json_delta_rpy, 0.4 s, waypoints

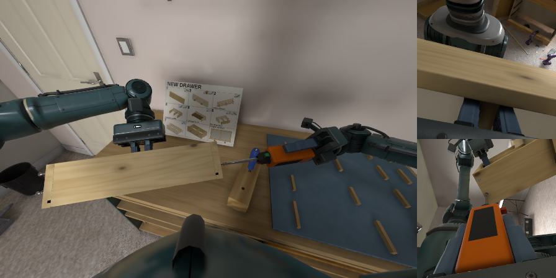R 336 -214 287, -14 99 -1, 33 3 -94, 42. L 322 128 266, -83 -9 -55, -10 100 -2, 14. Base. Head -5 42. Camera 113 -7 549, 74 -7 -67, -9 -100 0

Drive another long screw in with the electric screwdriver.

{"right": {"position": {"x": -3.7, "y": 14.4, "z": 1.2}, "rotation": {"roll": 0.0, "pitch": 0.7, "yaw": 0.2}, "grip": 0.29}, "left": {"position": {"x": 2.1, "y": -9.8, "z": 3.0}, "rotation": {"roll": -0.7, "pitch": -1.2, "yaw": 2.1}, "grip": 0.00}, "base": {"forward": 0.4, "left": 0.0, "turn_left": 0.0}, "head": {"pan": -0.1, "tilt": 0.0}}
